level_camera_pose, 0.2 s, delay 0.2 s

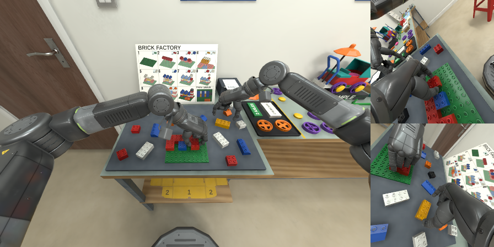R 170 361 398, 0 100 0, -93 0 37, 48, tips 15 3 124, 15 89 125, 6 44 74, -10 41 66, -21 39 60. L 37 393 273, 0 100 0, -100 0 -3, 14, tips 15 -27 124, 15 -67 125, 7 -45 63, -10 -43 57, -22 -42 51. Base. Head 0 34. Camera 435, 0 72 70, 100 0 0
R542590349500600500407500537048t500500500i500500500m500500500r500500500l500500500 L509598318500600500400500497014t500500500i500500500m500500500r500500500l500500500 B500500500 E500500

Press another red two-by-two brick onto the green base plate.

R543590349500600500407500537048r500500499 L509599318500600500400500497000t503470489i505529489r500500499
